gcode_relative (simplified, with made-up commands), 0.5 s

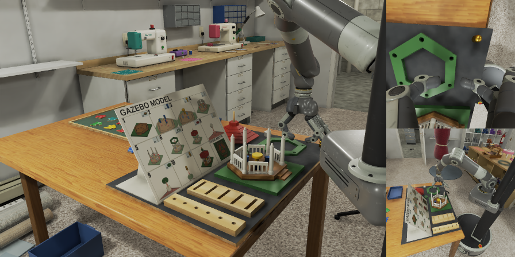R 600 71 55, 0 0 -100, -63 -77 0, 40, tips 0 -33 158, 30 123 159, 0 31 160, -30 123 158. Base. Camera -574 468 527, 94 1 -33, -1 -100 -4

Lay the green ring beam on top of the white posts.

G91 G1 X-0.7 Y-0.4 Z-30.5 A0.0 B0.0 C0.0 S40.2
